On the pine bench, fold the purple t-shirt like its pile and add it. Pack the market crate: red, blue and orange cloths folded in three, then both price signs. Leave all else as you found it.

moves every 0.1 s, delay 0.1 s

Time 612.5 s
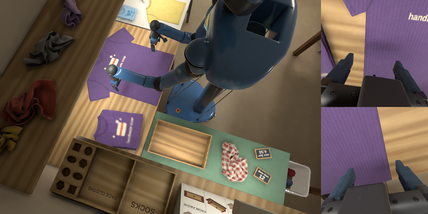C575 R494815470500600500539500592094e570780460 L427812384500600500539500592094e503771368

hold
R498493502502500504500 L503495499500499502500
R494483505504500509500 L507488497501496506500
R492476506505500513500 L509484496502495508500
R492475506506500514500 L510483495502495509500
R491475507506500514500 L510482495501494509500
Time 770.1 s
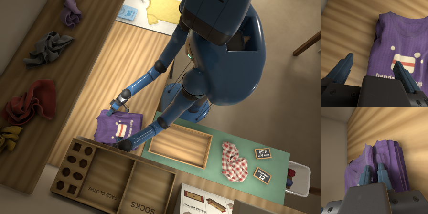C575 R404829332433554450508573568019e505791411 L427806268455589505511500599094e508794308

R512490520510500498500
R511488514511499498517
R511488510512498497500
R512488507512497496511
R514487504513496495500
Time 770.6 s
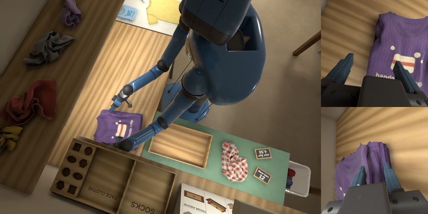C575 R410823340437567461509557582053e509793413 L427806269455589505511500599094e508794308

R517486503513496495510
R519486502513497495500
R521486500513497496510
R523485498513496496500
R524485497513496495511
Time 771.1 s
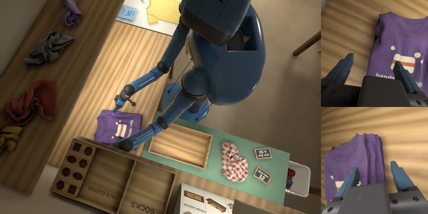C575 R421816340445580475507534594073e509791409 L427806269455589505511500599094e508794308

R525484495513497495500
R527483494513497495510
R529482492513496495500
R528483491512497495500
R518489494507498497500
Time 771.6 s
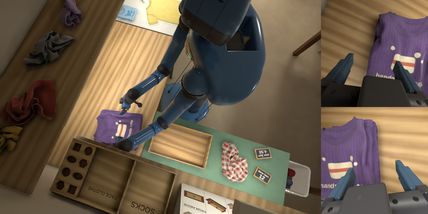C575 R436807337454588492502510599094e509787399 L427806269455589505511500599094e508794308

hold
hold
R499499500500500500500
R499500503 L500500502
R493503519501501500500 L501503512500499499500
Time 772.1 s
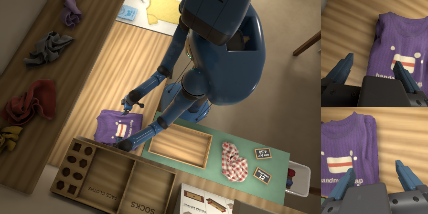C575 R437807337455589493502508600094e510786399 L427806269455589505511500599094e508794308

R486506538501501499500 L501506523500498498500
R484507547501502498500 L501506529500498498500
R486507549 L502505530500498498500
R489507548501502499500 L504505529500498499500
R492506546501502499500 L506505527500498499500
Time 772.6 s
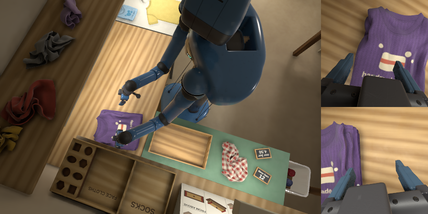C575 R430810361457590496505507600094e509793411 L428810283458591503507500600094e512798316

R495505546502502499500 L507505527501498498500
R498504546 L508504526501498498500
R501504546501501498500 L510504526500498498500
R503504547501502498500 L511504526500497498500
R505504548501502499500 L512503526500497499500
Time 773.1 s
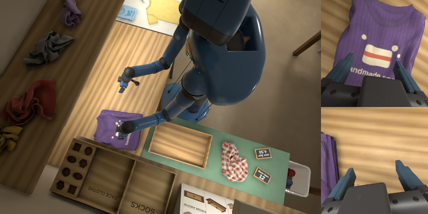C575 R429813387459591499508505600094e513798424 L433812298461592501502499600094e517802324

R506503548501502499500 L513503526500497499500
R508502548501502499500 L513503526500497499500
R510503547502502499500 L512502526500497499500
R513502546 L512502526500497499500
R516500545501501499500 L513501525500497499500
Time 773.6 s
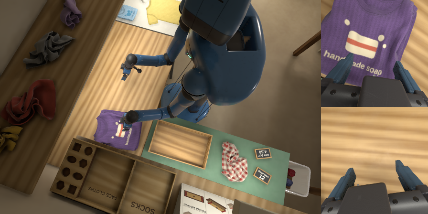C575 R434814413460592502511503599094e521803435 L440814312462593498496500600094e525804330

R519500543501501499500 L515500524500497499500
R522499542501502499500 L516499523500497500500
R524498540501502499500 L518499522500497500500
R526497539502501499500 L520499521500496500500
R529497538502501499500 L522499520500496500500
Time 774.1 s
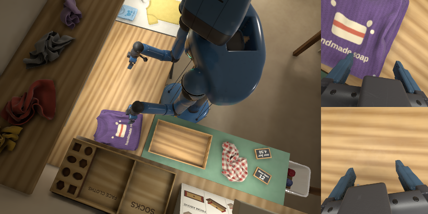C575 R446814436462592504513501599094e533806442 L449813325463593495489501599094e535806335

R529496535 L521499519501497500500
R519498522 L513499512
hold
R499500500
L499501499
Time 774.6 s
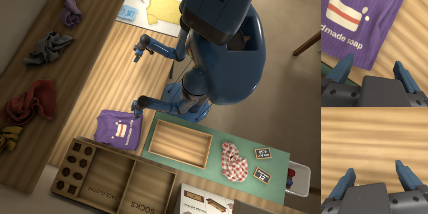C575 R455813446462593505513500599094e540807444 L455813330463593495487500599094e540807336

hold
R501500500
hold
hold
L500500500
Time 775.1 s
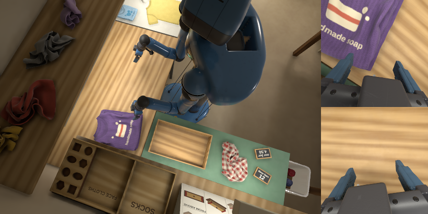C575 R455813446463593505514500599094e540807444 L455813330463593495487500599094e540807336

hold
hold
hold
R500498500 L501498500
R500493500e499494500 L501493500e500494500
R500487500e500487500 L500487500e500486500
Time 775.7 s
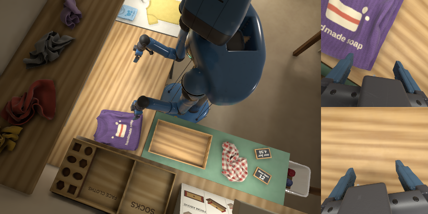C575 R455812446463593505514500599094e540806444 L455813330463593495487500599094e540806336

R500482500e500481500 L500482500e500481500
R501477500e498480500 L500477500e497480500
R501475500e496480500 L500475500e496480500
R500478500e498480500 L500477500e498480500
R500480500e500480500 L500480500e500480500
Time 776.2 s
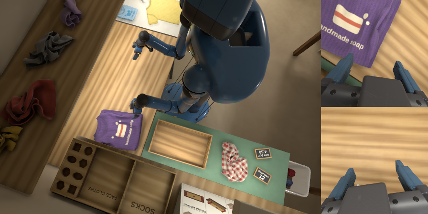C575 R455801446463593505514500599094e539795444 L455801330463593495487500599094e539795336

R500480500e500480500 L500480500e500480500
R500479500e500480500 L501480500e500480500
R500480500e500480500 L501480500e500480500
R500480500e500480500 L500480500e500480500
R500481500e501480500 L500480500e500480500
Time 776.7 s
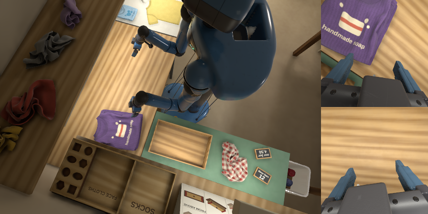C575 R455789446463593505514500599094e539784444 L455790330463593495487500599094e539784336

R500480500e500480500 L500481500e500480500
R500481500e500480500 L500481500e501480500
R500480500e500480500 L500480500e500480500
R501481500e501480500 L500481500e501480500
R501484500e504480500 L500485500e503480500
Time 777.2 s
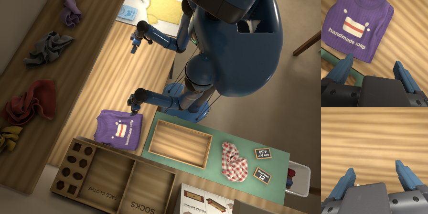C575 R455779446463593505514500599094e539773444 L455779330463593495487500599094e539773336

R500491500e505485500 L501491500e505485500
R500497500
L500499500
hold
hold
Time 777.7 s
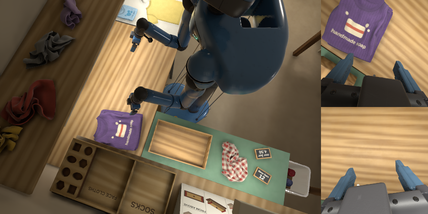C575 R455775446463593505514500599094e540769444 L455776330463593495487500599094e541769336

hold
B500501501
B498503506
B495506513
B492509522
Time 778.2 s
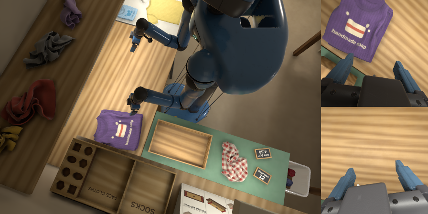C575 R454776444463593504512500599094e540769442 L456776328463593495485500599094e543769334

B490513530
L502499498500500500500 B487516537
B484519544
B482522551
B479524558
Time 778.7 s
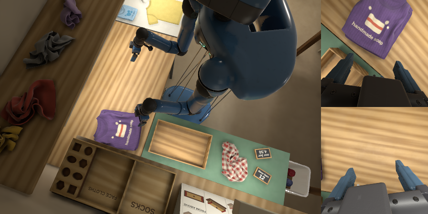C575 R455775419462593499498500600094e540769428 L473776305464593489472500596094e559769322

B477526563
B476528568
B474530572
B472531576
B471533579
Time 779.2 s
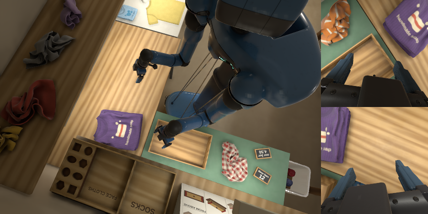C575 R465775376464593490473500596094e546769406 L512776270468593481448500586094e592769308

B471533580
B470533581
B470533581
B470534581
B471533580
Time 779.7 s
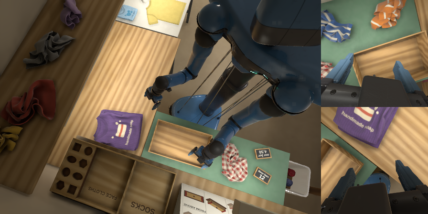C575 R493775329469593479445500583094e560769382 L569776242475593472425500566094e634769303

B472532577
B473530574
B474529571
B476527567
B479525561
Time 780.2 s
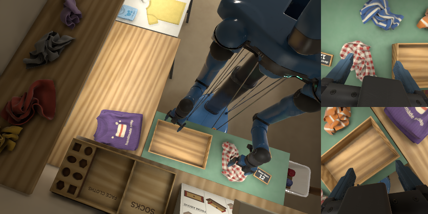C575 R529775295476593471423500564094e578769365 L627776234484593466409500542094e671769310

B481523555
B483521548
B485518541
L499500500 B488515535
B491511527
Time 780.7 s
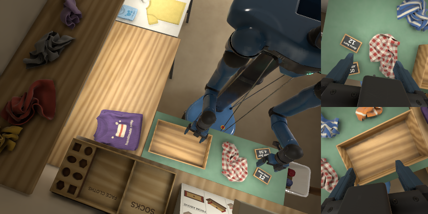C575 R558775279482593467413500549094e592769357 L666776237491593464403500524094e693769320

B494508519
B497505511
hold
hold
hold
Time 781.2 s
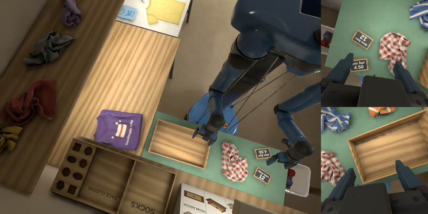C575 R566775275483593466410500544094e595769356 L676776239493593463402500519094e697769322

hold
hold
hold
hold
hold
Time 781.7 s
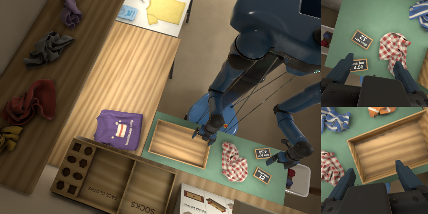C575 R566775275483593466410500544094e595769356 L676776239493593463402500519094e697769322

hold
R500501500 L500501500
R500507500e500507500 L500507500e500507500
R500515501e500516500 L500515501e500516500
R500522500e500521501 L500522501e500521501
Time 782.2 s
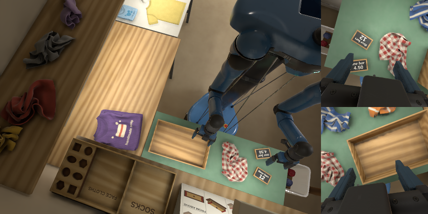C575 R566778275483593466410500544094e595773356 L675778239493593463402500519094e697773322

R500524499e501521502 L500524500e501521502
R500524500e501521502 L500524499e501521502
R500519501e500521500 L500520500e500521499
R500512501e499519496 L500512501e499519496
R500504500
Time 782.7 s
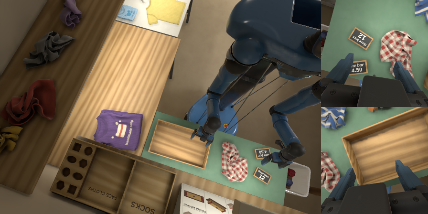C575 R566790275483593466410500544094e595784356 L676790239493593463402500519094e697784322

hold
hold
hold
hold
R515506495501494500494 L497507501502503499494
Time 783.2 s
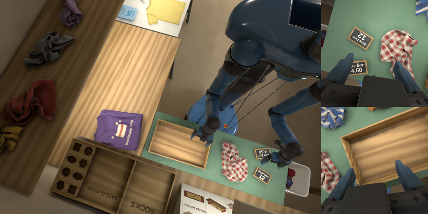C575 R566790275483593466410500544094e595784356 L676791239493593463402500519094e697784322

R530512489503488500488 L494513502503505499487
R535514486503485500500 L493515503503506499500
R535513486503485499483 L493515503504507499482
R535513487503485499500 L493515503504507499500
R534513487503485499494 L493515503503506499494
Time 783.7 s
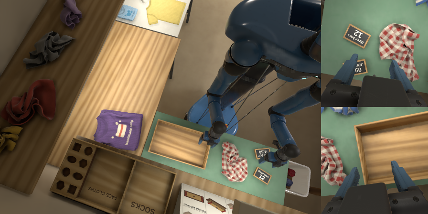C575 R582797269491594468403499523075e596784354 L672798240491595470404501529075e697784323

R534513487503486499500 L493515503503506499500
R534513487503486499494 L493515503504507499493
R534513487503485499500 L493515503504507499500
R534513487503485499494 L493515503503506499494
R534513487503485499500 L493515504503506499500
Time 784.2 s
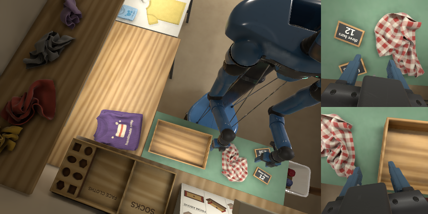C575 R601804262500596473400499495057e597784348 L668806242490597477409500541057e697784323

R532512489503487499500 L493514503504506499500
R519507494501492500500 L496508502
R506502498500497500500
hold
hold
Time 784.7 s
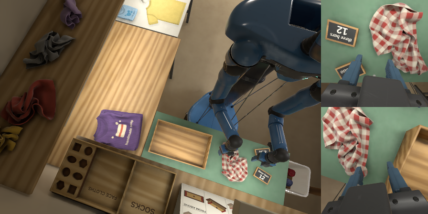C575 R611808258505597477402500479057e599783345 L666811243490598482411500546057e697784323

hold
R500500500
L500500499
L501500499
hold
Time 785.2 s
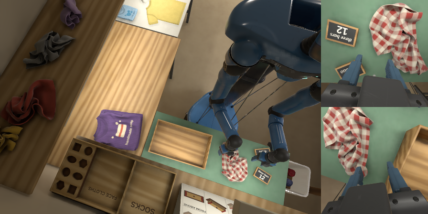C575 R611808258505597476402500479057e599783345 L666811243490598482411500546057e697784323

L500500500
hold
hold
L497509503498503494497
L494518506496505488495
L494520507495506486500
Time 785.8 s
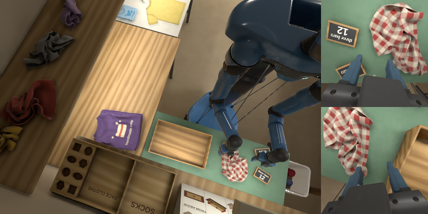C575 R611808258505597476402500479057e599783345 L665814243496598480413506549056e698785324

L494517506495506486500
L494515506495506486497
L495513505495506487495
L495511505494507488500
L495510504493507489500
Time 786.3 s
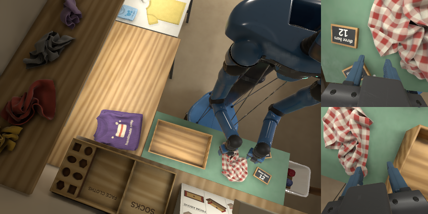C575 R611808258505597476402500479057e599783345 L662822246518594470424533556047e699785327

L495508504493508489500
L494506504493508489496
L494504504492508489500
L493503504492509490500
L491502505492509491500
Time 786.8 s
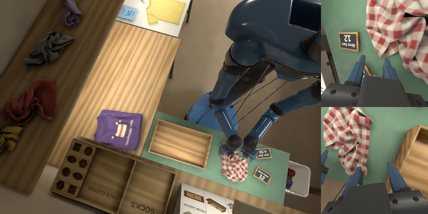C575 R611808258505597476402500479057e599783345 L659826249532582453443556560043e701785329

L489500505492509491496
L488499505492510491500
L489499504491510492500
L491500503491510492500
L494501502492509492500
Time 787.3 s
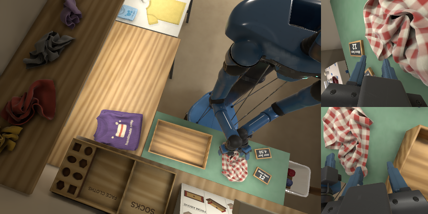C575 R611808258505597476402500479057e599783345 L653826251534568435465574558039e703784329

L498506498496506495500
L502513493499502498497
L505520488
L507524486
L505516491
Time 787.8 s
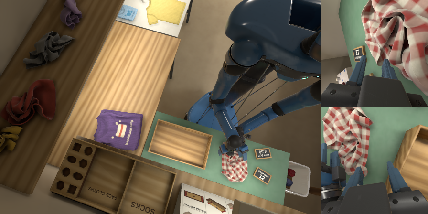C575 R611808258505597476402500479057e599783345 L654833248534562429474579556035e702784329

hold
hold
hold
L500500500
hold
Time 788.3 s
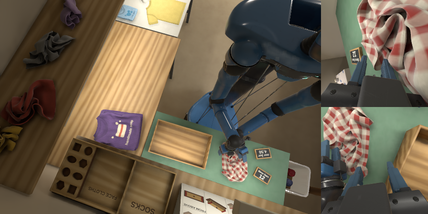C575 R611808258505597476402500479057e599783345 L654836246533562429474579556035e702784329

hold
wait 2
L501502497
L501504494499500500500
L501504493
L501503493
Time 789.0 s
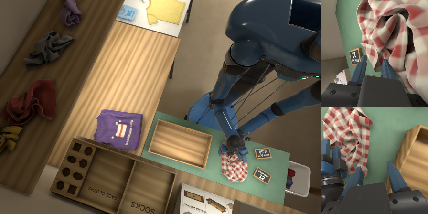C575 R611808258505597476402500479057e599783345 L655837244534561428474579555036e701785328

L502502493
L504501493
L504500492
L504500492
L504500492
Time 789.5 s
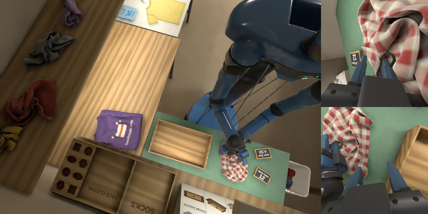C575 R611808258505597476402500479057e599783345 L656838240533561428474579555036e700785328

L504500492
hold
hold
L500499500
hold
hold
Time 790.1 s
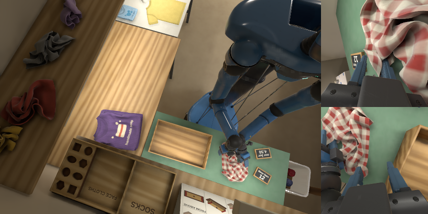C575 R611808258505597476402500479057e599783345 L658838237533561428474579555036e700785327

hold
L500500500500500500465
hold
hold
hold
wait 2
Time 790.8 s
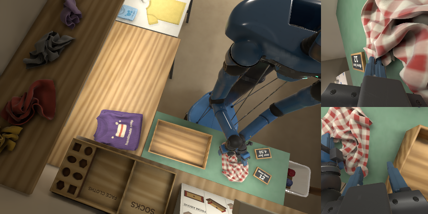C575 R611808258505597476402500479057e599783345 L658838237533561428474579555003e700785327

hold
hold
L502492503
L504484505
L505482505
L506482503
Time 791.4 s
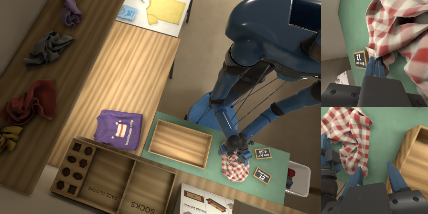C575 R611808258505597476402500479057e599783345 L659833239533561428474579556003e702784329

L506482501500502500500
L505483500500506500500
L505483498500509500500
L506484497500511500500
L507484497500513500500
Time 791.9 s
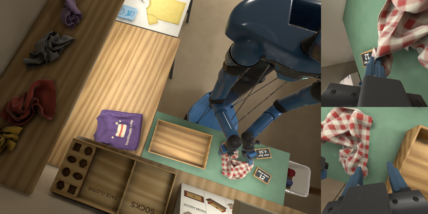C575 R611808258505597476402500479057e599783345 L662823238524562425481579559003e708784335

L508484496500513500500
L508484496499513500500
L508485496499512500500
L505491497500508500500
L502497499
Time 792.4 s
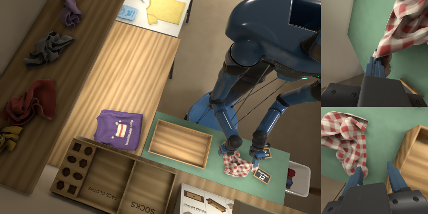C575 R611808258505597476402500479057e599783345 L666816236507562422494579562003e713782344

hold
hold
hold
hold
hold
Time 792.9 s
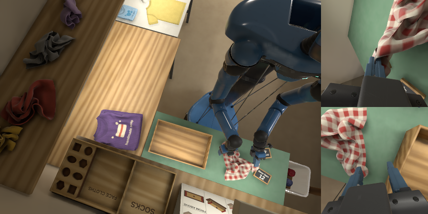C575 R611808258505597476402500479057e599783345 L666816237507562422495579562003e713782344

hold
hold
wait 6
R503507488501493501497
R506514476502487503500
R506517472502485504500
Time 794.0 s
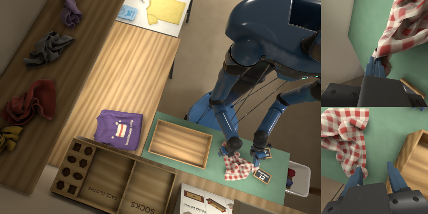C575 R612811253505598478405498470054e599782340 L666816237507562422495579562003e713782344

R507516473502484504500
R507514475502484503500
R506513477502484503496
R506513478501484503500
R507512479501484503500
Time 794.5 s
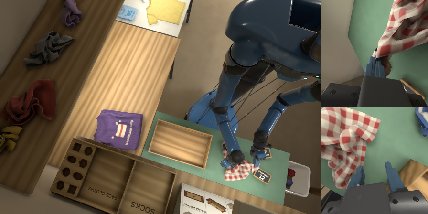C575 R616820239504599484419494442050e602777326 L666816237507562422495579562003e713782344

R507511479502484503500
R506511479502485503497
R506511480502485503500
R506510482502484502500
R506508483502484502500
